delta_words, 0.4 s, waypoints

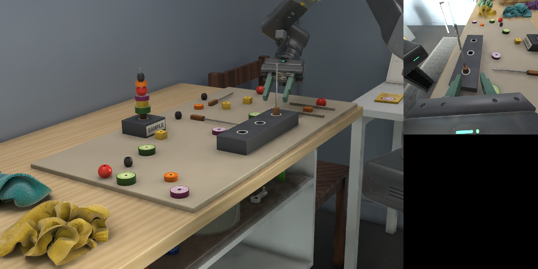R 184 377 1471, -32 55 -78, -93 -1 38, 43. Base. Camera 461, -1 31 95, 100 3 0

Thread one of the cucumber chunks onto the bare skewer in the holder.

R left 36 down 8 away 23 tipaway 19 ccw 21 tipright 4 open 11 B500500500
